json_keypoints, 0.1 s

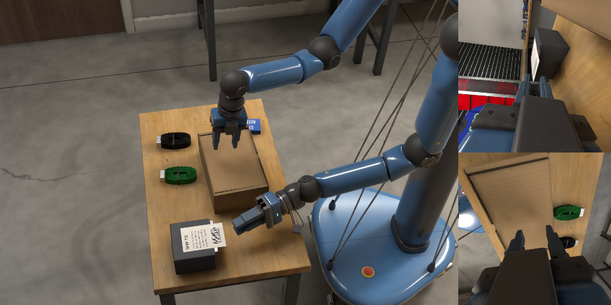R 599 54 154, 13 1 -99, 99 11 13, 46. L 589 298 84, 92 36 -14, -14 -1 -99, 20. Base. Camera 687 1154 1351, -6 -66 -75, -99 11 -1
{"right": {"points": [583.7, 52.7, 273.0, 566.1, 50.7, 149.8, 631.5, 57.9, 158.2]}, "left": {"points": [478.2, 255.3, 100.0, 586.2, 298.2, 63.9, 591.8, 298.7, 103.6]}, "base": [0.0, 0.0, 0.000]}

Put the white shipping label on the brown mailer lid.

{"right": {"points": [597.2, 50.7, 277.7, 585.1, 49.7, 153.8, 650.0, 56.7, 165.2]}, "left": {"points": [478.2, 255.2, 99.9, 586.2, 298.1, 63.8, 591.8, 298.6, 103.6]}, "base": [0.1, -0.2, 0.000]}
